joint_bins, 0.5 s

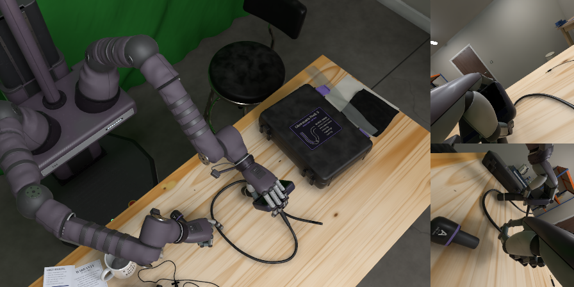R joints 16 77 56 51 134 -49 119, 759 41 11, 19 4 -98, 24 97 9, 0, tips 34 89 106, 30 118 140, 5 31 67, -8 30 61, -22 30 56. L joints -19 46 -25 83 5 -12 -4, 838 241 99, 48 -3 -88, -88 -3 -48, 41, tips 15 -17 138, 22 -78 139, 5 -68 139, -12 -75 136, -27 -91 119. Torso joints 519. Camera 1139 -265 1428, -37 35 -86, 68 73 1

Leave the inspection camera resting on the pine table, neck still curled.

127 120 132 139 129 130 138 0 128 128 128 128 130 127 128 128 128 128 128 128 128 128 128 128 128 128 129 128 128 128 58 128 128 128 128 128 128 128 128 128 128 128 128 128 128 128 128
